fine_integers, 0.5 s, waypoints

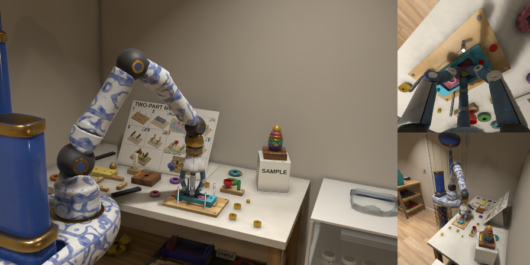R 398 -243 43, -1 1 -100, 92 40 0, 13, tips 0 -14 147, 13 7 147, -13 7 147. Base. Camera -925 -798 708, 89 36 -29, 39 -92 4
39779,-24324,4267,-17199,-26180,-8,1333,0,-1423,14663,1342,723,14672,-1274,695,14664,0,0,0

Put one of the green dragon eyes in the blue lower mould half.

39823,-24435,5877,-17340,-26274,-45,1693,0,-1633,14652,1505,803,14675,-1371,734,14657,-12,4,-2
